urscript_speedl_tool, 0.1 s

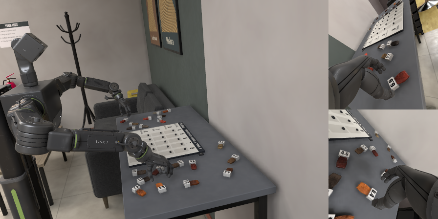R -78 549 863, 0 100 0, 94 0 35, 52, tips 13 7 105, 20 72 106, 5 72 105, -8 34 55, -18 33 50. L -335 568 1698, 0 100 -1, -76 0 65, 52, tips 13 -7 105, 20 -72 106, 5 -71 105, -8 -34 55, -18 -33 50. Base. Camera 602, -4 31 95, 99 11 0

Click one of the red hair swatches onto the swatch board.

speedl(in_tool([0.000, 0.000, 0.000, 0.00, 0.00, 0.00]), a=5) # right
rq_move(92) # right
set_thumb([0.000, 0.000, 0.000]) # right
set_index([0.000, 0.000, 0.000]) # right
set_middle([0.000, 0.000, 0.000]) # right
set_ring([0.000, 0.000, 0.000]) # right
set_little([0.000, 0.000, 0.000]) # right
speedl(in_tool([0.000, 0.000, 0.000, 0.00, 0.00, 0.00]), a=5) # left
rq_move(92) # left
set_thumb([0.000, 0.000, 0.000]) # left
set_index([0.000, 0.000, 0.000]) # left
set_middle([0.000, 0.000, 0.000]) # left
set_ring([0.000, 0.000, 0.000]) # left
set_little([0.000, 0.000, 0.000]) # left
set_base([0.000, 0.000, 0.00])
